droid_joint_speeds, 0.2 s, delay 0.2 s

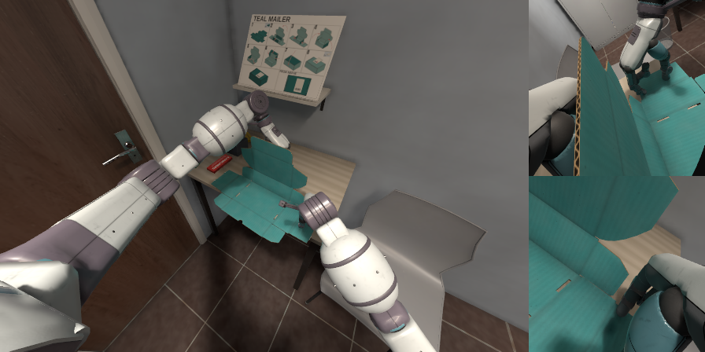R joints 47 19 -43 116 2 -93 56, 639 -8 802, 2 8 -100, 99 -15 1, 33, tips 20 21 152, 22 95 154, 9 55 91. L joints 82 31 -44 76 87 -94 -65, 784 161 936, 1 6 -100, 17 98 6, 31, tips 21 -22 153, 21 -93 154, 9 -54 93. Torso joints 461. Base. Head 18 44. Camera 199 24 1425, 69 22 -69, 30 -95 0

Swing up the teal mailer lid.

[0.00, 0.00, 0.00, 0.00, 0.00, 0.00, 0.00, 0.72, 0.000, 0.000, 0.000, 0.000, 0.000, 0.000, 0.000, 0.000, 0.000, 0.19, -0.03, 0.05, -0.12, 0.05, -0.18, -0.03, 0.61, 0.000, 0.029, 0.000, 0.000, -0.031, 0.000, 0.000, 0.000, 0.000, 0.000, 0.000, 0.000, 0.00, 0.00, 0.00]
